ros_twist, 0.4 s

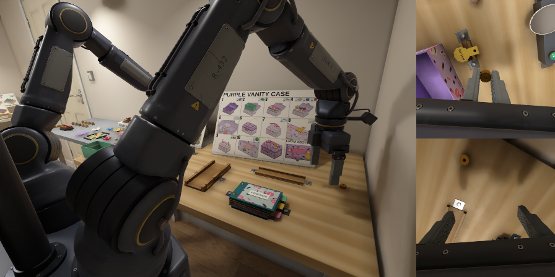R 512 -411 84, 0 0 -100, -87 -50 0, 100. L 465 156 77, 0 0 -100, 92 -38 0, 17. Base. Camera -58 -430 369, 77 54 -33, 55 -83 -7

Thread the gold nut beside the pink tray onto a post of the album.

right_twist: {linear: {x: 0.000, y: -0.002, z: 0.000}, angular: {x: 0.01, y: 0.01, z: 0.00}}
right_gripper: {position: 0.100}
left_twist: {linear: {x: -0.034, y: -0.226, z: 0.004}, angular: {x: 0.00, y: 0.02, z: 0.58}}
left_gripper: {position: 0.010}
cmd_vel: {linear: {x: 0.000, y: 0.000}, angular: {z: 0.000}}
